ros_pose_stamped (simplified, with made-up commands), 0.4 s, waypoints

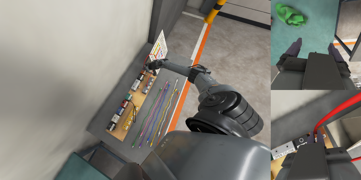R 546 -524 138, 58 1 -81, 2 -100 0, 12. L 167 627 223, 0 0 -100, 0 -100 0, 94. Base. Head -45 68. Camera 200 -40 976, 26 -26 -93, -71 -71 0
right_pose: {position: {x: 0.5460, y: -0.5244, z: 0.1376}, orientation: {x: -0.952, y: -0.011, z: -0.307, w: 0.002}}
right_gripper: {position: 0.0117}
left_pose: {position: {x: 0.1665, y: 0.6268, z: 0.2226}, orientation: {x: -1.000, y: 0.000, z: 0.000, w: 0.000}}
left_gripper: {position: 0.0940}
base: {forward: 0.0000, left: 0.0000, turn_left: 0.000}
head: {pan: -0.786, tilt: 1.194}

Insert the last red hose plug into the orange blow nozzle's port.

right_pose: {position: {x: 0.5460, y: -0.5236, z: 0.1276}, orientation: {x: -0.953, y: -0.011, z: -0.304, w: 0.002}}
right_gripper: {position: 0.0000}
left_pose: {position: {x: 0.1664, y: 0.6267, z: 0.2226}, orientation: {x: -1.000, y: 0.000, z: 0.000, w: 0.000}}
base: {forward: -0.0001, left: 0.0000, turn_left: 0.000}
